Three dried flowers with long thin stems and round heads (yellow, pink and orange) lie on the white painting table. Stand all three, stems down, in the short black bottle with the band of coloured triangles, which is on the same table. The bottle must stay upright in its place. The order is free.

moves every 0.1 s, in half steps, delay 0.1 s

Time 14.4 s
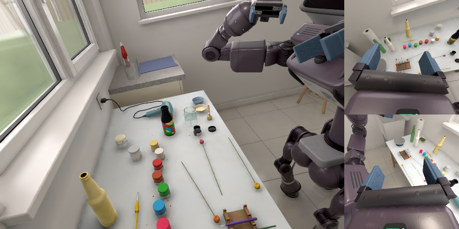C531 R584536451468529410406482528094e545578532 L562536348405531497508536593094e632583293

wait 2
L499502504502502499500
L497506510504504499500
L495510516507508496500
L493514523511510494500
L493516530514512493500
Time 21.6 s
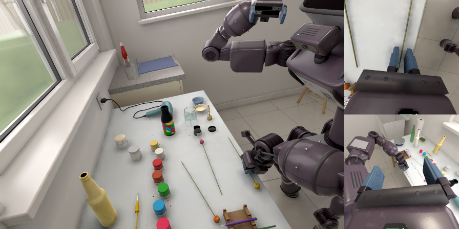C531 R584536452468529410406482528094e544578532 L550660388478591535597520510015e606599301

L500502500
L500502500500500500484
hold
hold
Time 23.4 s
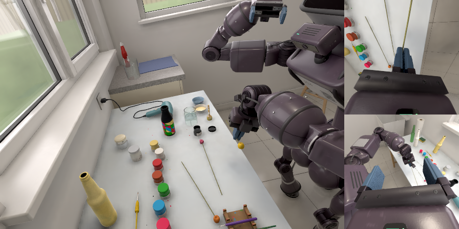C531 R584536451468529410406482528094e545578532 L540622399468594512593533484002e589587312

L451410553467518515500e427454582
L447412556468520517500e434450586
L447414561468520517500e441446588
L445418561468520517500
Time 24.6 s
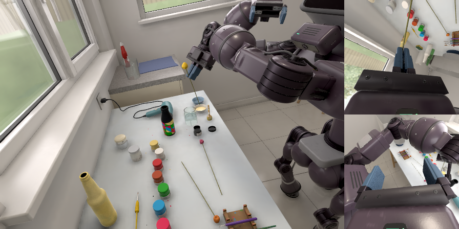C531 R584536451468529410406482528094e545578532 L505573437436572472564529429002e561556367

L431448570468522517500e503468594
L433454570468522517500e508472590
L432460568468522517500e509484588
L432470566468522517500e508496586
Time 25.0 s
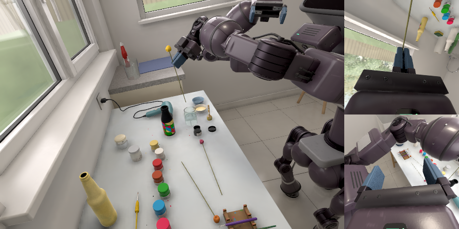C531 R584536452468529410406482528094e544578532 L491563451425557467551517415002e561550386

L431478564470520517500e511502587
L434486561474518515500
L435494558479514512500
L450502545487510506500
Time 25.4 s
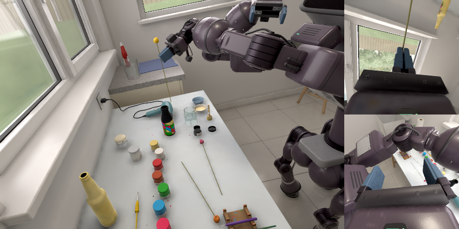C531 R584536451468529410406482528094e545578532 L476558465415541466538502407002e564551409

L467506528495506504500
L482504510
hold
hold
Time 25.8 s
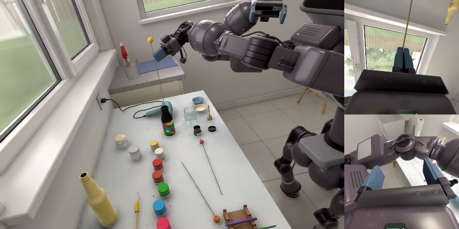C531 R584536451468529410406482528094e545578532 L472559468414539467535500407002e565554416

L500502500
hold
L500504500
L498510501
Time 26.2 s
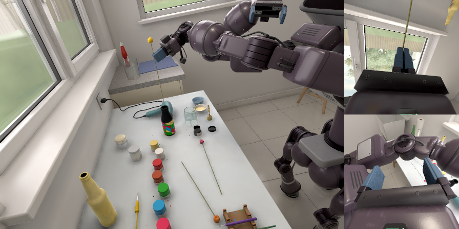C531 R584536452468529410406482528094e545578532 L472559468414539468535500406002e565554416

L496522499
L494534500
L494546500
L498554501
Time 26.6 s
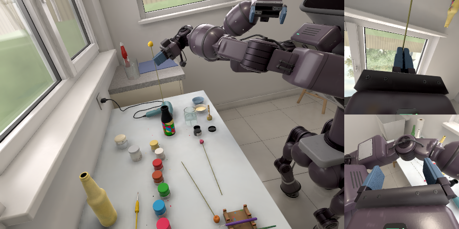C531 R584536452468529410406483528094e545578532 L471565469414539468535500406002e563557415

L499564498e487520487
L497576497
L492584494502500495500
L487590492505500490500
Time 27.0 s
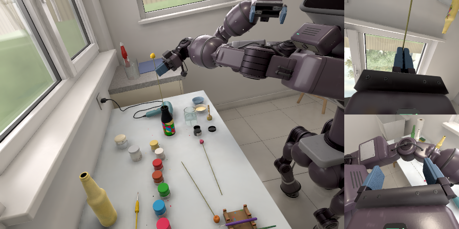C531 R584536452468529410406482528094e545578532 L471580468414540468535500406002e561563413

L484590491508500487500
L487590492508500487500e490542495
L492584494509500489500
L497574497506500492500
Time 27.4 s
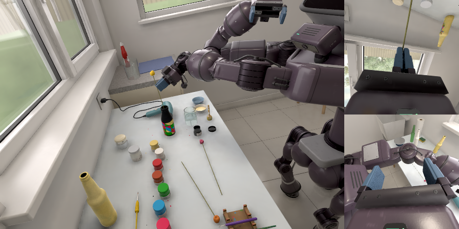C531 R584536452468529410406482528094e545578532 L468596467418548470535502406002e559570412

L500558500504500494500
L501536502
L501516502499500498516
L503506501500500500500
